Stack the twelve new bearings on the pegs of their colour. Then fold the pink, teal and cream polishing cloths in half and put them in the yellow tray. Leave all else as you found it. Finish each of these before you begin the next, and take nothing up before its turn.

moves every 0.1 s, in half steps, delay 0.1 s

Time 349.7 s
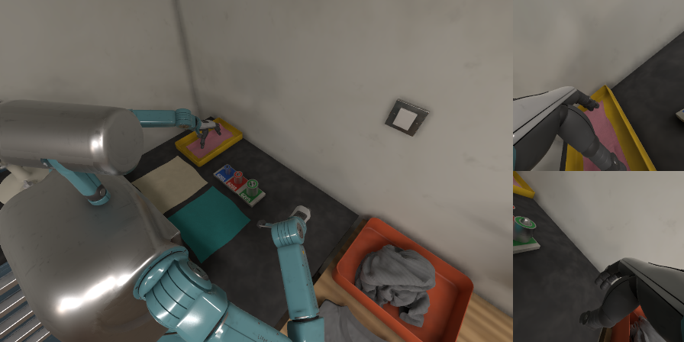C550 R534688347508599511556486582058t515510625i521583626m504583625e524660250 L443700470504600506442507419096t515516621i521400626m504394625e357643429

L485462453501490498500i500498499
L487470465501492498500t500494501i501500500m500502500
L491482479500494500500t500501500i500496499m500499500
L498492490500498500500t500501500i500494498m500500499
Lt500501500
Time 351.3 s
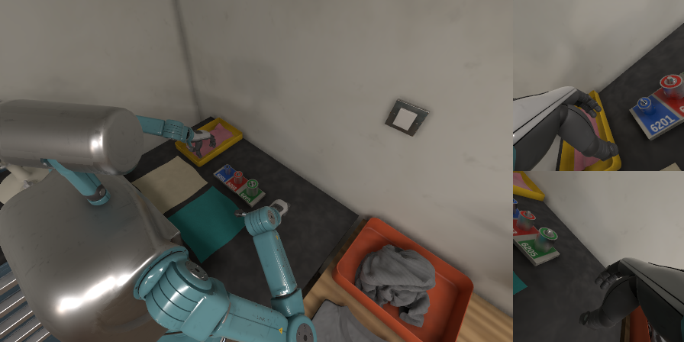C550 R515693356505600507560491579060t515509625i521584626m504584625e519674268 L442693441504600505439507421063t515492625i521413626m505414625e352642428

R422524536496502505500 L510510424496512502500t500501500i500501500
R423526534496502502500 L509518426496514502500t500497500i500505500m500502500
R422528533496502502500 L509526426497514503500t500499500i500503500m499500500
R422528533496500505500 L509534426497514503500t500498500i500502500m500501500
R424528533496500505500e457520553 L509538428497512503500t500501500m500499500
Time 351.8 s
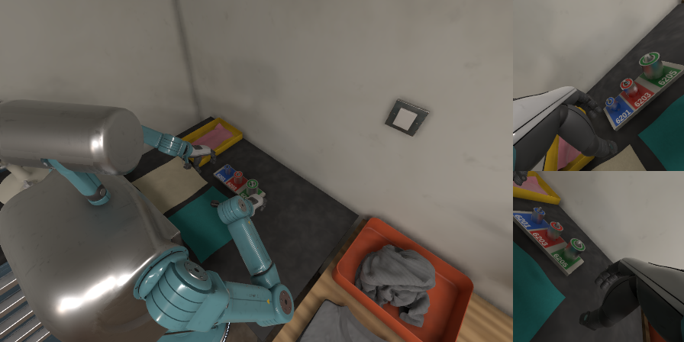C550 R494700365503600503562496578060t515509625i521584626m504584625e509685286 L444697420502600503430504429059t515490625i521415625m504416625e358645429

R431526528e462516547 L505540436497510503500
R442524524497500503500e463514537 L504536446496510502500
R459518517497500503500e471510525 L504528461496508502500
R472510511e483504514 L502518476499504502500
R488506505
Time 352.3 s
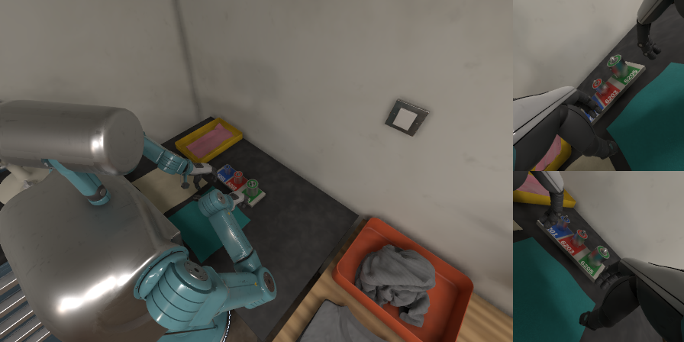C550 R478707372500600500562500578060t515509625i521584626m504584625e499689297 L446706404500600500423500436060t515490625i521416625m504415625e364653427

hold
hold
hold
B496500500
L500500500 B483501500
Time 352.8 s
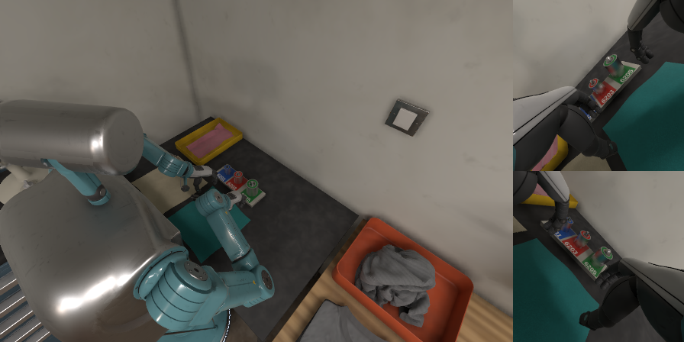C550 R476707373500600500562500578060t515509625i521584626m504584625e498689298 L446707403500600500423500436060t515490625i521416625m504415625e365654427

B468501500
B458501500
B458501500
R500500500 B467502499
B483501499
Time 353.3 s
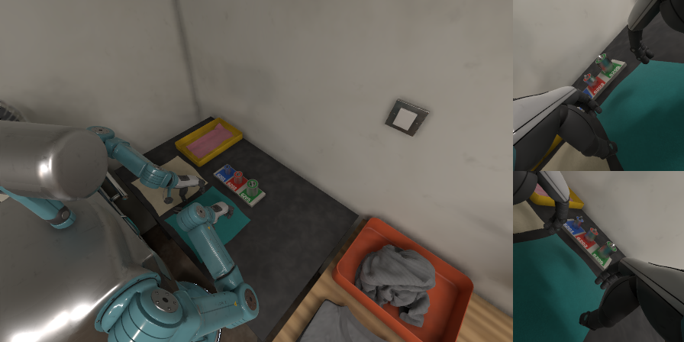C550 R462707358500600500562500578060t515509625i521584626m504584625e484689283 L432707388500600500423500436060t515490625i521416625m504415625e351654412

hold
hold
hold
hold
hold
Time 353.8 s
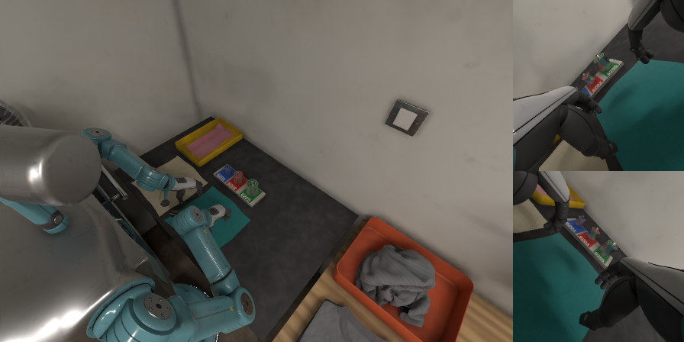C550 R462707358500600500562500578060t515509625i521584626m504584625e484689283 L432707388500600500423500436060t515490625i521416625m504415625e351654412

hold
R502504501 L502504501
R502508501500502500500 L502508501500498500500
R503516500500504500500 L503516500500496500500
R506522500500506500500 L504522501500496500500
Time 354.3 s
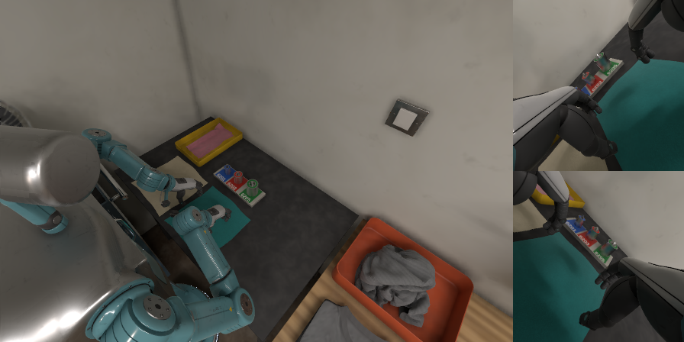C550 R462708358500600500563500577060t515509625i521584626m504584625e484689282 L432709388500600500424500435060t515490625i521416625m504415625e351654411

R506528500500506500500 L506528502500496500500
R504532501500506500500 L504532501500496500500
R503534503 L503532500
R502534501 L502534501500498500500
R500532500 L502530501
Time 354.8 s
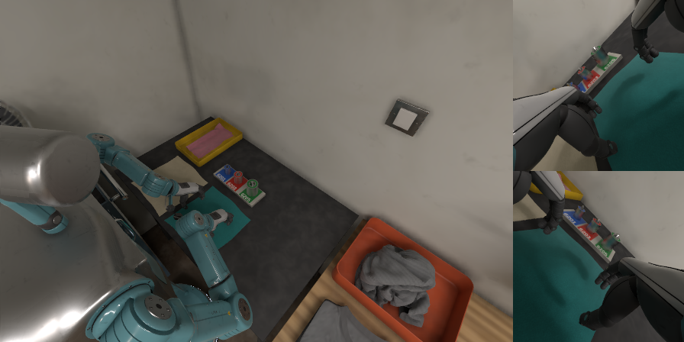C550 R463716358500600500567500575060t515509625i521584626m504584625e482691279 L433716388500600500426500433060t515490625i521416625m504415625e352658410

R500526500 L500526500
R500518500 L500518500
R500512500 L500512500
hold
hold
